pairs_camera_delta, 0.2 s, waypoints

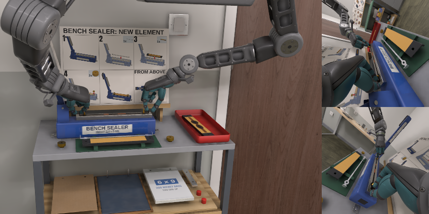R -41 4 1372, -24 91 35, -96 -17 -20, 1, tips 15 35 125, 16 58 126, 6 44 74, -10 40 66. L -297 15 1306, -19 57 80, -95 10 -30, 0, tips 15 -35 125, 16 -57 125, 6 -44 74, -10 -41 66. Base. Camera 504, 4 -95 -29

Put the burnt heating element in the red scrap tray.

R: position x=-1 y=+2 z=+1 grip=-1 thumb thumb_x=+0 thumb_y=+0 thumb_z=+0 index index_x=+0 index_y=+0 index_z=+0 middle middle_x=+0 middle_y=+0 middle_z=+0 ring ring_x=+0 ring_y=+0 ring_z=+0 | L: position x=+0 y=+3 z=+1 grip=+1 thumb thumb_x=+0 thumb_y=+0 thumb_z=+0 index index_x=+0 index_y=-2 index_z=+0 middle middle_x=+0 middle_y=+0 middle_z=+0 ring ring_x=+0 ring_y=+0 ring_z=+0 | base forward=+0 left=+0 turn_left=+0.0
